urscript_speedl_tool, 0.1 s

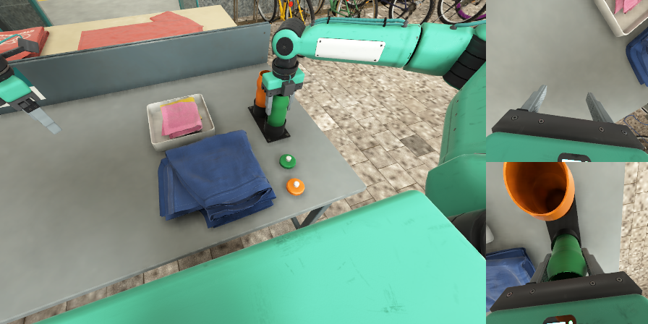R 115 435 521, 2 100 -1, 94 -1 33, 59. L -497 355 375, 1 100 0, 84 -1 -55, 81. Base. Camera 540, 0 82 58, 100 0 0

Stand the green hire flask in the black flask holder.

speedl(in_tool([0.000, 0.000, 0.000, 0.00, 0.00, 0.00]), a=5) # right
rq_move(66) # right
speedl(in_tool([0.000, 0.000, 0.000, 0.00, 0.00, 0.00]), a=5) # left
rq_move(68) # left
set_base([0.000, 0.000, 0.00])
